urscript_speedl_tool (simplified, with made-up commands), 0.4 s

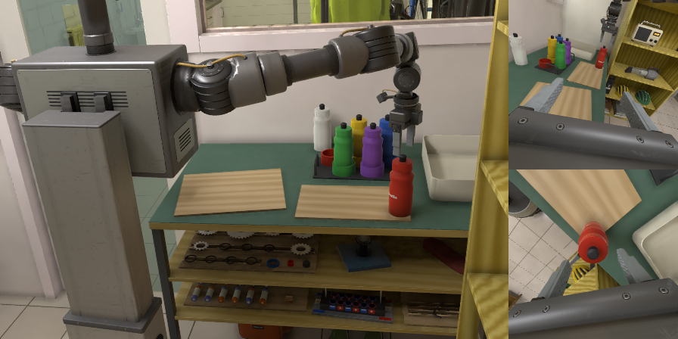R 394 604 1424, 0 100 0, 63 0 78, 76. L -294 551 1549, 98 18 -6, -6 0 -100, 96. Base. Camera 830, -3 41 91, 100 7 0

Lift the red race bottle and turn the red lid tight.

right: speedl(in_tool([0.001, -0.002, 0.107, -0.01, 0.02, 0.00]), a=5)
right: rq_move(170)
left: speedl(in_tool([0.000, 0.000, 0.000, 0.00, 0.00, 0.00]), a=5)
left: rq_move(34)
set_base([0.000, 0.000, 0.000])
